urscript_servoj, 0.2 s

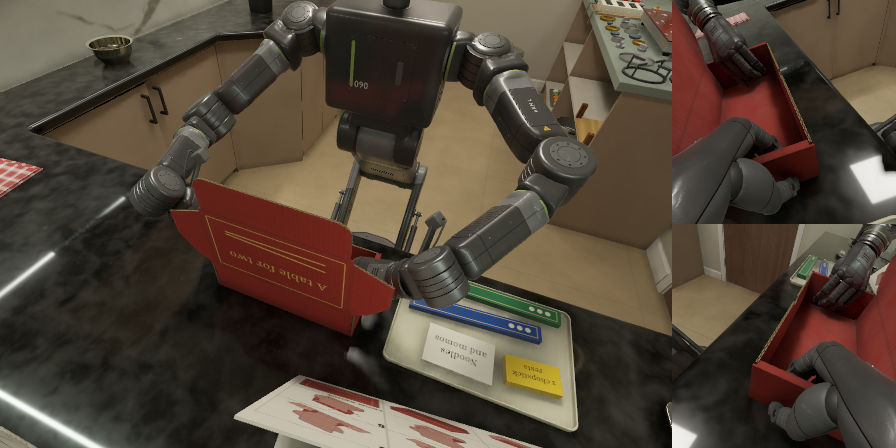R joints 61 25 -48 61 95 -99 -55, 482 -141 25, -39 -1 -92, -3 100 1, 7, tips 17 36 123, 21 56 125, 4 61 123, -12 59 122, -28 89 109. L joints 79 34 -88 66 125 -76 -56, 484 139 27, -37 -2 -93, -6 100 1, 6, tips 17 -37 124, 21 -57 125, 4 -59 125, -12 -61 122, -27 -62 109. Torso joints 291. Base. Camera 920 213 621, -67 -24 -71, -37 93 4
servoj([1.0696, 0.4315, -0.8433, 1.0587, 1.6646, -1.7320, -0.9552]) # right
rq_move(235) # right
set_thumb([0.017, 0.036, 0.123]) # right
set_index([0.021, 0.056, 0.125]) # right
set_middle([0.004, 0.061, 0.123]) # right
set_ring([-0.012, 0.059, 0.122]) # right
set_little([-0.028, 0.089, 0.109]) # right
servoj([1.3854, 0.5939, -1.5403, 1.1488, 2.1764, -1.3322, -0.9712]) # left
rq_move(240) # left
set_thumb([0.017, -0.037, 0.124]) # left
set_index([0.021, -0.057, 0.125]) # left
set_middle([0.004, -0.059, 0.125]) # left
set_ring([-0.012, -0.061, 0.122]) # left
set_little([-0.027, -0.062, 0.109]) # left
set_torso([0.291])
set_base([0.000, 0.000, 0.0000])

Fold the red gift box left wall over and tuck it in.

servoj([1.0708, 0.4299, -0.8444, 1.0547, 1.6646, -1.7347, -0.9547]) # right
rq_move(231) # right
set_thumb([0.017, 0.035, 0.123]) # right
set_index([0.022, 0.057, 0.125]) # right
set_middle([0.004, 0.062, 0.123]) # right
set_ring([-0.012, 0.060, 0.122]) # right
set_little([-0.028, 0.090, 0.109]) # right
servoj([1.3841, 0.5925, -1.5396, 1.1454, 2.1791, -1.3332, -0.9701]) # left
rq_move(235) # left
set_thumb([0.017, -0.036, 0.124]) # left
set_index([0.021, -0.058, 0.125]) # left
set_middle([0.004, -0.060, 0.125]) # left
set_ring([-0.012, -0.062, 0.122]) # left
set_little([-0.027, -0.063, 0.109]) # left
set_base([0.000, 0.000, -0.0001])
